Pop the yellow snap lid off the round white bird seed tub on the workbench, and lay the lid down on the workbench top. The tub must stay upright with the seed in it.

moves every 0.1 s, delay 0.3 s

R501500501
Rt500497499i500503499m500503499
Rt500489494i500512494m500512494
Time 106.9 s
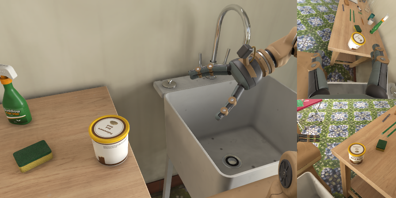C534 R535575373413547484464464586106t500437622i510562623m490562623e577535332

Rt500479486i500522486m500522486
Rt500475480i500527480m500527480
Rt500479482i500522482m500522482
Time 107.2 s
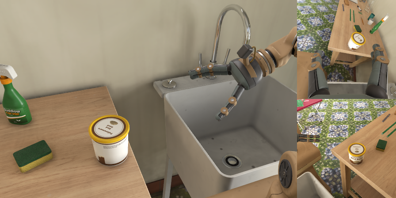C534 R535575373413547484464464586106t500435622i510564623m490564623e577535332

hold
hold
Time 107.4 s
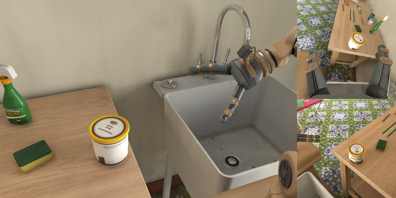C534 R535575373413547484464464586106t500423615i510576616m490576616e577535332

hold
R499501502i500499500m500499500
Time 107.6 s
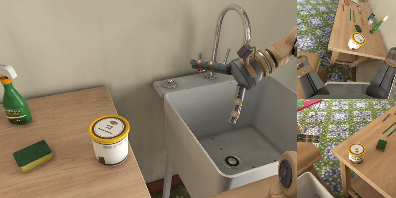C534 R535575373413547484464464586106t500410603i510590604m490590604e577535332

R492508505497502502500t500506506i500494506m500494506
R484516509494504504500t500512511i500488510m500488510
R476524514492506505500t500511510i500490507m500490507
